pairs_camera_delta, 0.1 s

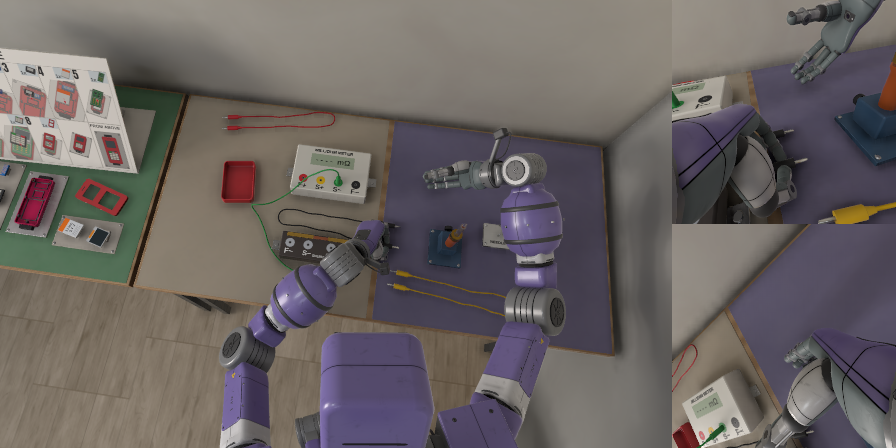R 223 -115 1076, -96 12 24, 23 -11 97, 96, tips 15 -12 123, 21 106 124, 4 106 125, -13 107 122. L 126 55 1111, 45 35 82, -13 94 -33, 0, tips 18 -34 106, 19 -56 108, 7 -43 68, -10 -40 60. Base. Camera 1068, 1 -33 -94

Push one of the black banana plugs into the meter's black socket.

R: position x=+0 y=+0 z=+0 | L: position x=+0 y=-7 z=-20 grip=+1 thumb thumb_x=+1 thumb_y=-3 thumb_z=-2 index index_x=+1 index_y=+5 index_z=-3 middle middle_x=+0 middle_y=+0 middle_z=-3 ring ring_x=+0 ring_y=-1 ring_z=-3 | base forward=+0 left=+0 turn_left=+0.0
